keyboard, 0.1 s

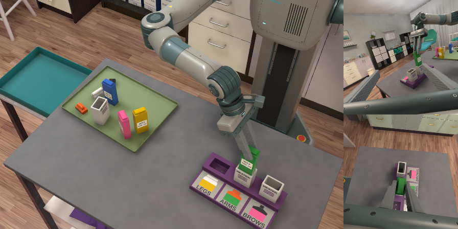R 228 1033 676, 37 89 -27, -58 0 -82, 26. L 563 995 658, -95 7 -30, -29 12 95, 128. Base. Camera 1243, -1 78 62, 100 1 0

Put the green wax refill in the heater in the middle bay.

R> f1 x6
